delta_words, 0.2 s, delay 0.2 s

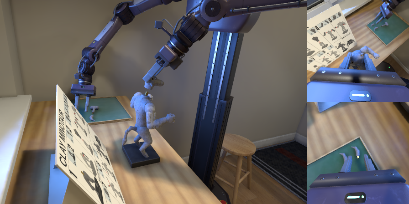R -320 421 927, 0 87 -50, -100 0 0, 37. L 1 167 668, -58 81 13, 31 7 95, 39. Base. Camera 474, 3 36 93, 100 -8 0

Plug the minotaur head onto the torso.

R up 1 near 1 L right 1 near 2 close 9 B500500500
